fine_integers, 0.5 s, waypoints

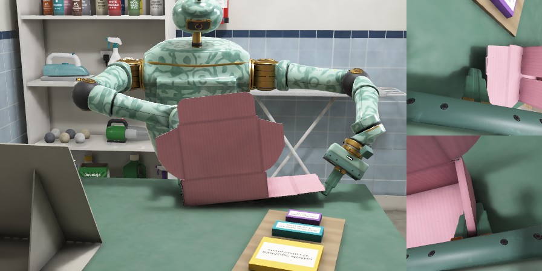R 564 -16 23, 51 10 -85, -1 -99 -12, 9. L 576 366 29, 29 -57 -77, -23 -82 53, 0. Base. Camera 1890 57 500, -97 -2 -24, -2 100 0
56357,-1589,2294,-29169,662,-8051,889,57587,36600,2946,24998,-1787,4613,0,0,0,0

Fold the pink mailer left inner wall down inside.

56346,-1388,2203,-29977,250,-8346,0,57960,33716,8665,24992,-1764,4646,3500,-41,-2,-5
